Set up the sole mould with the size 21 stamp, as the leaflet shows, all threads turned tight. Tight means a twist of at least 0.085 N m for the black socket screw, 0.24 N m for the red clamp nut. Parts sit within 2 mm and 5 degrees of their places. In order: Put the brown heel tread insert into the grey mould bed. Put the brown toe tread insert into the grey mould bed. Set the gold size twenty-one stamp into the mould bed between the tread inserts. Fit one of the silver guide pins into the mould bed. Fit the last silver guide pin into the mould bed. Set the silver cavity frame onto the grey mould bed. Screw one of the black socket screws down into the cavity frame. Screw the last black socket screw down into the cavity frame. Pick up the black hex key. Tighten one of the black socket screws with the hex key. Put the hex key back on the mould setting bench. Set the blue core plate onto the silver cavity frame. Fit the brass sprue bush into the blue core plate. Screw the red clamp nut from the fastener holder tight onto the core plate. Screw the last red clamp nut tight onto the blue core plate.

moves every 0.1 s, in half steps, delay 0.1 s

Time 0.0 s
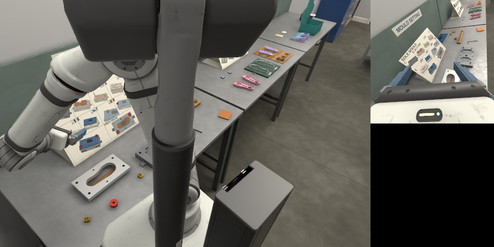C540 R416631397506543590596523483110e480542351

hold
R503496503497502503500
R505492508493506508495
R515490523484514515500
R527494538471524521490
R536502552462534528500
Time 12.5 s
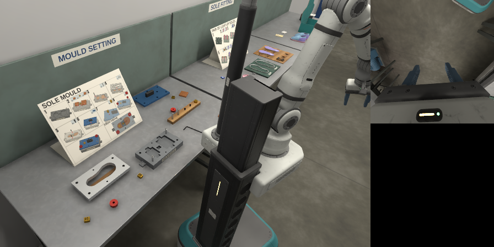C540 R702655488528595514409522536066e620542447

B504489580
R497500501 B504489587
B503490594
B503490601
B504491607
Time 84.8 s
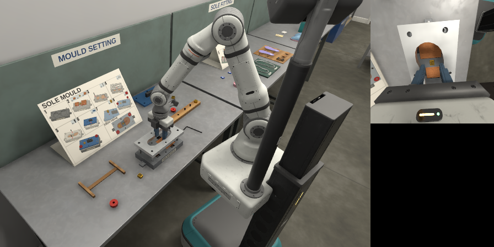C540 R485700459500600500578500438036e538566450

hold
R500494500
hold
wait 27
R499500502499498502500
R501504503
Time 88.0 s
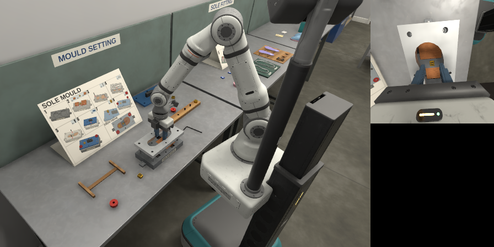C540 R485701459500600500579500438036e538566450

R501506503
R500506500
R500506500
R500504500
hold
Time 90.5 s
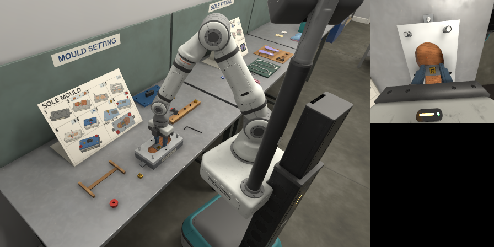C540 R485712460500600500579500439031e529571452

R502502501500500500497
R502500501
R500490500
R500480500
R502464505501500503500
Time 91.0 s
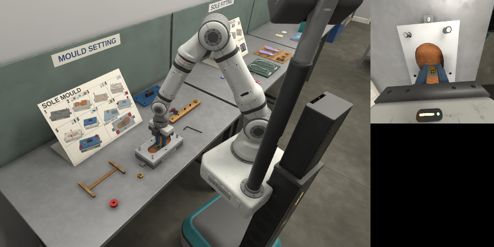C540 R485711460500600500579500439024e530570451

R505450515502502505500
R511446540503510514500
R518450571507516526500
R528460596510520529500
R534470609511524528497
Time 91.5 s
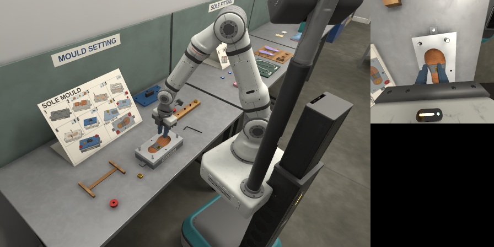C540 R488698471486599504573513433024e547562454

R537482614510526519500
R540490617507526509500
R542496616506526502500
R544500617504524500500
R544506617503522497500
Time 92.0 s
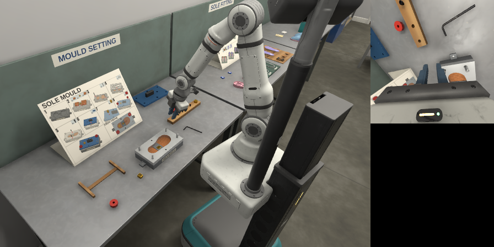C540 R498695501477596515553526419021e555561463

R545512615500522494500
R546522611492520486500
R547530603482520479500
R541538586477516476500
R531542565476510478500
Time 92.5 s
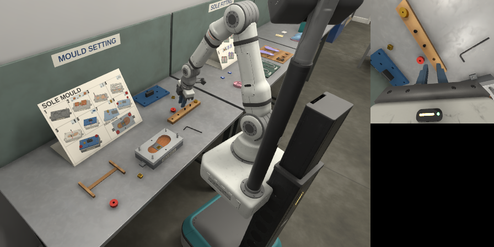C540 R510700529490599511539514409021e551569482

R520538539482506485500
R510532519492504493500
R504518506
R499506502501500498500
hold
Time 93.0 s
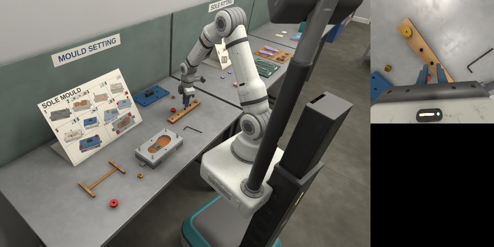C540 R514708537500600500536500407021e547575491

hold
R501500498
hold
hold
R500506500
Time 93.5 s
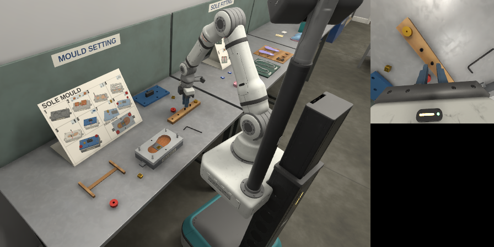C540 R514708536500600500536500407021e547575491

R501514498
R501522498
R500526500
R500522500
R500516500
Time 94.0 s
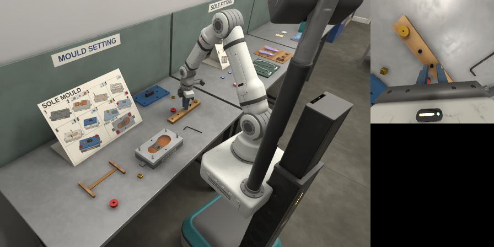C540 R514713536500600500536500407021e545578493

hold
hold
hold
R500500500500500500479
hold
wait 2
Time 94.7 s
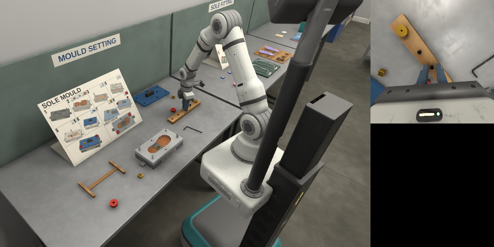C540 R514714536500600500536500407009e545578494

hold
hold
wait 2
R500486500
R500472500
R500456496501496503500
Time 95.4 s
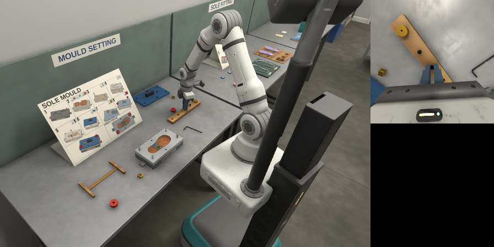C540 R514712536500600500536500407008e546577493

R498448489505492504500
R488442468514478509500
R480442444522462515500
R473446417528446517500
R469456401528436517500
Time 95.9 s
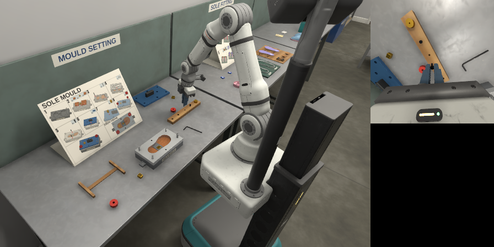C540 R511698528491599512555515417008e554565475

R466466391524428511500
R466474385518424503500
R467482383514422497500
R468490384511422493500
R468494384508422490500
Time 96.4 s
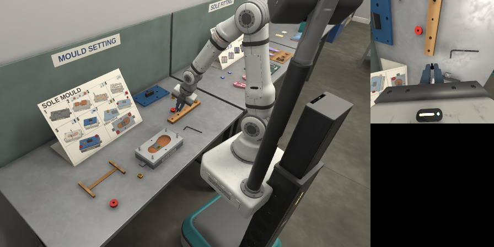C540 R502691498475595518592529474008e561558456

R470498384507422488500
R472504385504422484500
R475508388503422482500
R476514391500424477500
R479520396498428471500
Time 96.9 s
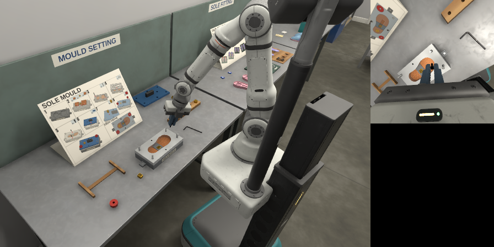C540 R495691468480598507589516543008e557558448

R483528413498438471500
R489534432496450475500
R493534457496468482500
R496528477497486490500
R498516493499496497500
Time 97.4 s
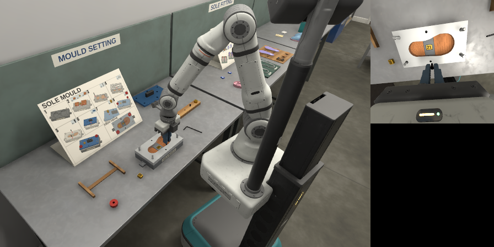C540 R492699450499600500563500578008e543563445

hold
hold
R500500500
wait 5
R499506502
R499514502
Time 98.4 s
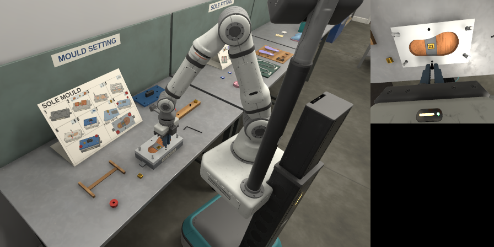C540 R492701450500600500562500578008e542563445

R499516502
R500514500
R500510500
R500508500
hold
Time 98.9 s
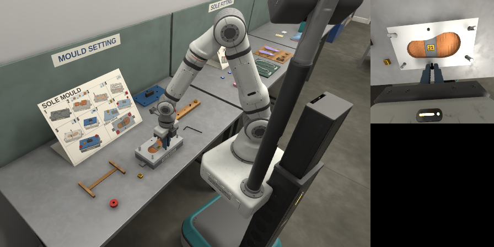C540 R492704450500600500562500578008e539565446

R500502500
hold
R500500500
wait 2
R500506500
R500512500
R500516500
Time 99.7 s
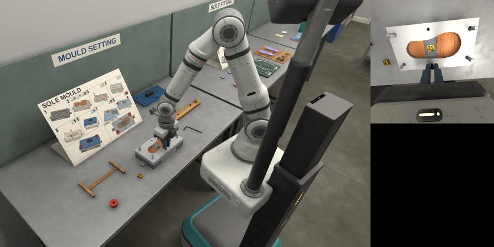C540 R492706450500600500562500578008e537566446

R500516500
hold
hold
hold
R502502501501546498500
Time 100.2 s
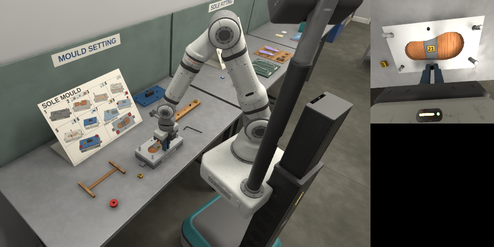C540 R492708450500600500562500578009e535567446

R502502501501594498500
R502502501500614500500
R502502501500614500500
R502502501501616498500
R502502501501616498500
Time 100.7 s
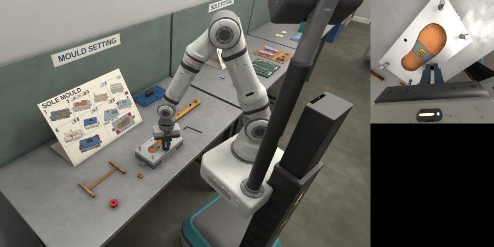C540 R492708450500600500600500505009e535567446

R502502501500616500500
R500502500500616500500
R500502500500616500500
R500500500500616500500
R500500500500616500500
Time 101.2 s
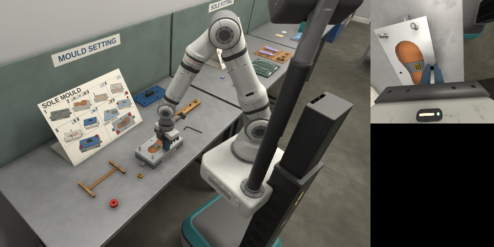C540 R492708450500600500554500416009e535567446

R498502499500616500500
R498502499500616500500
R498502499500616500500
R497500501500614500500
R497500501500614500500
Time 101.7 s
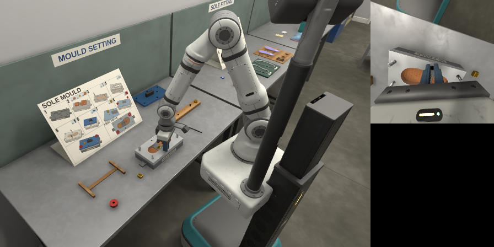C540 R492708450500600500452500412009e535567446

R497500501500614500500
R499502502500616500500
R499502502500616500500
R499502504500614500500
R499500504500614500500
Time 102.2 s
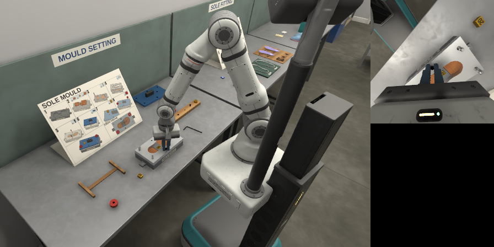C540 R492708450500600500400500498009e535567446

R499500504502616501500
R500500504502616501500
R500500504502614501500
R501502503500614500500
R501502503501606498500
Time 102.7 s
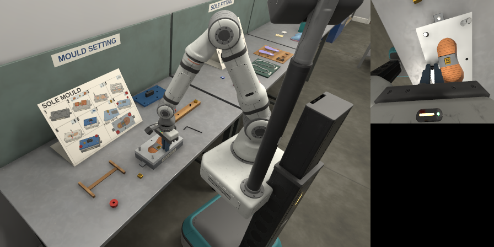C540 R492708450500600500459500591009e535567446

R501500503501568498500
hold
R501500503502504501500
hold
hold
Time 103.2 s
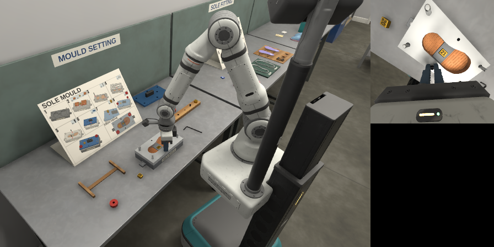C540 R492708450500600500488500599009e535567446

R501500503500500500510
R501500503500498500508
hold
hold
R500500500500492500500
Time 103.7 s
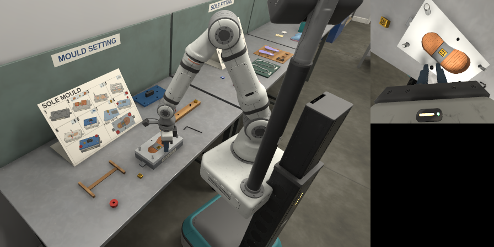C540 R492708450500600500488500599019e535567446

R500500500500452500500
R499500497500408500500
R499500497500386500500
R501500498500382500500
R502500501500382500500
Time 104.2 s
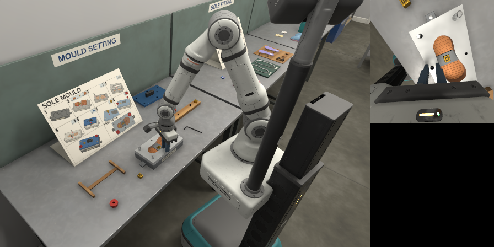C540 R492708450500600500429500570017e535567446

R500498500500382500500
R500498500500382500500
R500500500500380500500
R500500500500380500500
R500500500500382500500
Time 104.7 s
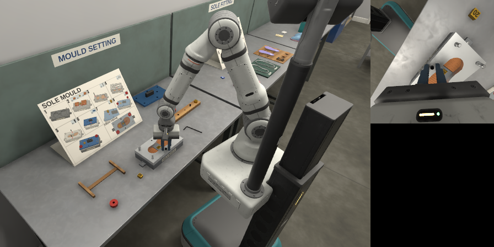C540 R492708450500600500405500469017e535567446

R500500500500382500500
R500500500500382500500
R500498500500382500500
R500498500500382500500
R500500500500380500500
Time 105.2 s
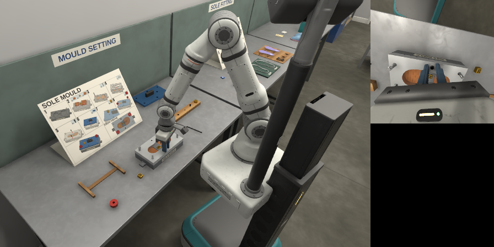C540 R492708450500600500483500401017e535567446

R500500500500380500500
R500500500500382500500
R500500500500382500500
R500500500500382500500
R500498500500382500500
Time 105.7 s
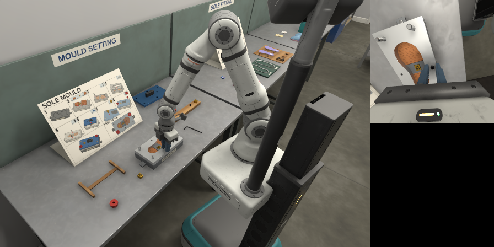C540 R492708450500600500580500440017e535567446

R502498501500382500500
R500500500500380500500
R500500500500380500500
R500500500500390500483
R500500500500430500500
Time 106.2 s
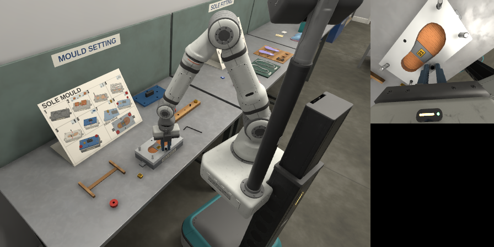C540 R492708450500600500591500542017e535567446

R500500500
R500500500500496500500
R500500500500508500500
R500500500500548500500
R500500500500592500500
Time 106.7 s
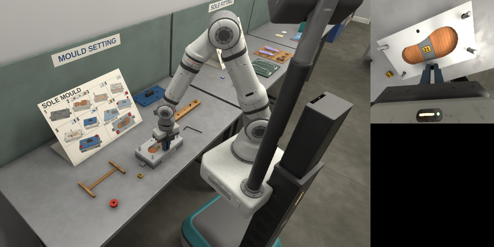C540 R492708450500600500583500555009e535567446

R500500500500614500500
R500500500500618500500
R500500500500620500500
R500500500500620500500
R500500500500618500500
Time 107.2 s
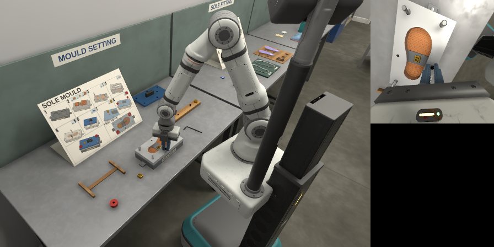C540 R492708450500600500590500455008e535567446

R500500500500618500500
R500500500500618500500
R500500500500618500500
R500500500501618498500
R500500500501618498500
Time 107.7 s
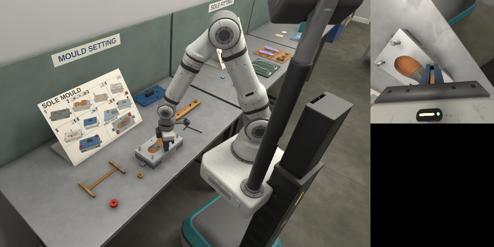C540 R492708450500600500502500400008e535567446

R500500500500620500500
R500500500500620500500
R500500500500618500500
R500500500500618500500
R500500500500618500500
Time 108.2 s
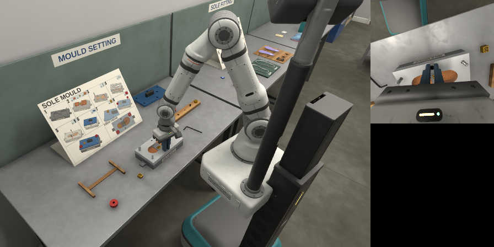C540 R492708450500600500412500452008e535567446

R500500500500618500500
R500500500500620500500
R500500500500620500500
R500500500500618500500
R500500500501618498500
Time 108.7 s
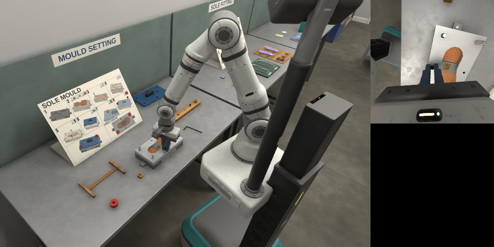C540 R492708450500600500417500556008e535567446

R500500500501618498500
R500500500500610500500
R500500500500570500500
R500500500500528500500
hold
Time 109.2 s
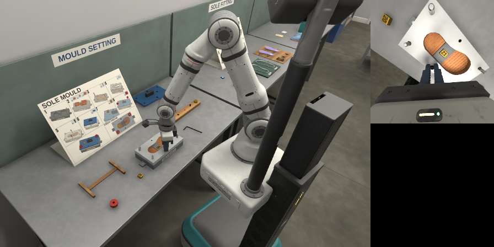C540 R492708450500600500487500599008e535567446

hold
R500500500500498500510
R500500500500498500508
hold
hold
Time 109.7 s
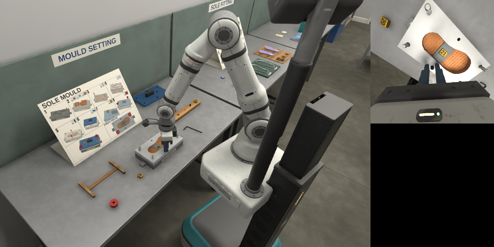C540 R492708450500600500488500599016e535567446

R500498500500492500500
R500498500500452500500
R500500500500408500500
R500500500500386500500
R500500500500382500500
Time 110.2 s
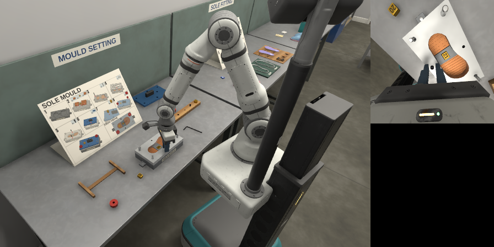C540 R492708450500600500446500584016e535567446

R500500500499382502500
R500500500499382502500
R500498500500382500500
R500498500500382500500
R500500500500382500500
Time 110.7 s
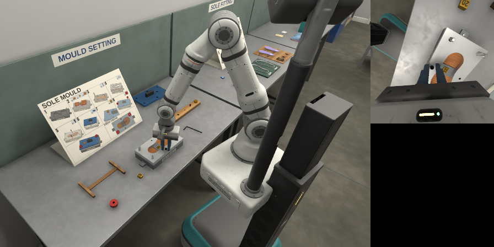C540 R492708450500600500400500491016e535567446

R502500501500380500500
R500500500500380500500
R500500500500382500500
R500500500500382500500
R500498500500382500500
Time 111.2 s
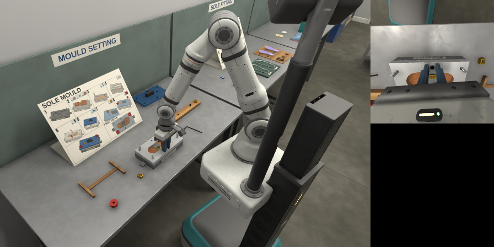C540 R492708450500600500462500407016e535567446

R500498500500382500500
R500500500500380500500
R500500500500380500500
R500500500500382500500
R500500500500382500500
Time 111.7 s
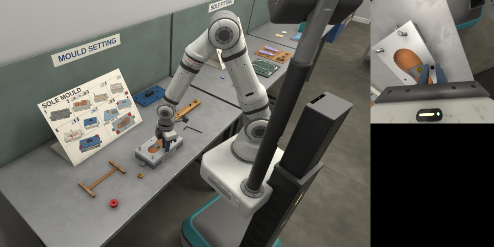C540 R492708450500600500565500424016e535567446

R500500500500382500500
R500498500500382500500
R500498500500380500500
R500500500500380500500
R502500501500390500483
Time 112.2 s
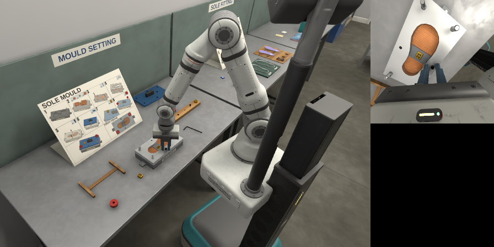C540 R492708450500600500597500523016e535567446

R502500501499430502500
hold
R500500500500496500500
R500500500
hold
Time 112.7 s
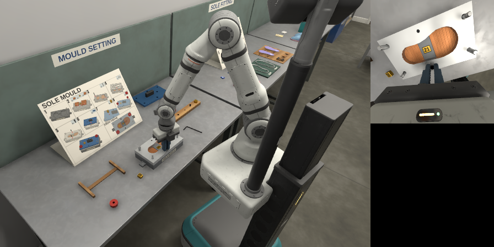C540 R492708450500600500580500561008e535567446

R500500500500508500500
R500500500500548500500
R500500500500594500500
R500500500500614500500
R500500500500618500500
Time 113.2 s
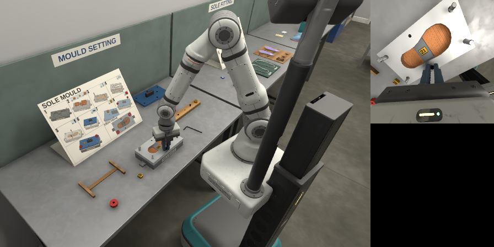C540 R492708450500600500598500519008e535567446

R500500500500618500500
R500500500500618500500
R500500500500620500500
R500500500500620500500
R500500500500618500500
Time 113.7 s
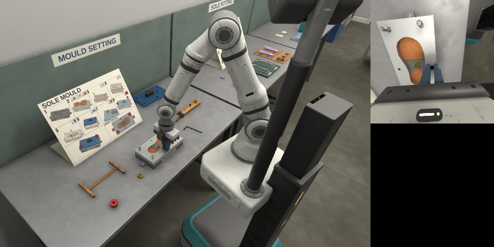C540 R492708450500600500562500422008e535567446

R500500500500618500500
R500500500500618500500
R500500500500618500500
R500500500500618500500
R500500500500620500500
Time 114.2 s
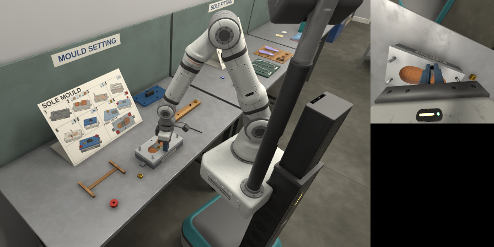C540 R492708450500600500450500413008e535567446

R500500500500620500500
R500500500500618500500
R500500500500618500500
R500500500500618500500
R499500502500618500500
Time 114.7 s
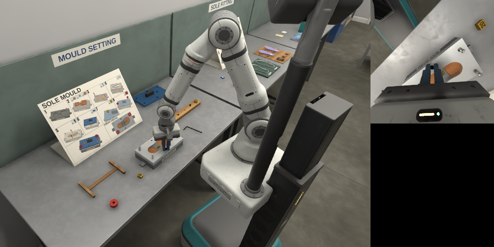C540 R492708450500600500400500493008e535567446

R500500500500620500500
R500500500500620500500
R500500500500618500500
R500500500500618500500
R500500500500610500500
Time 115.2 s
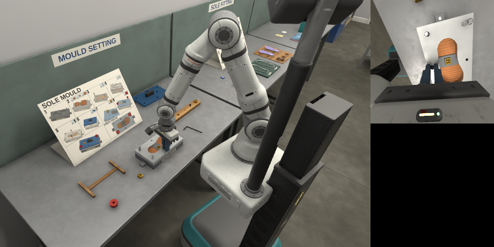C540 R492708450500600500448500585008e535567446

R500500500500570500500
R500500500500526500500
hold
hold
R500500500500500500510
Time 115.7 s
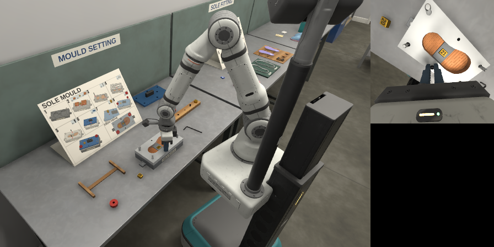C540 R492708450500600500487500599008e535567446

R500500500500500500509
hold
hold
R500500500500492500500
R500500500500452500500
